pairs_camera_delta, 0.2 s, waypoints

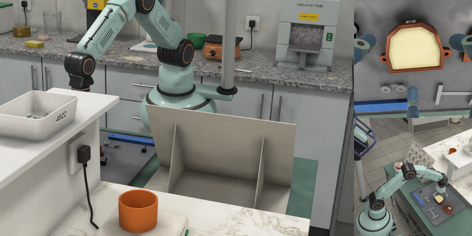R -314 67 1724, -3 94 35, -60 -29 74, 100, tips 0 -58 146, 50 28 147, -50 29 147. Base. Camera 741, 3 -94 -35

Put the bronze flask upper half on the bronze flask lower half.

position x=+1 y=+11 z=+4 rotation rx=+0.0 ry=-0.1 rz=+0.0 grip=+1 thumb thumb_x=+0 thumb_y=+1 thumb_z=+0 index index_x=+0 index_y=+0 index_z=+0 middle middle_x=+0 middle_y=+0 middle_z=+0 | base forward=+0 left=+0 turn_left=+0.0
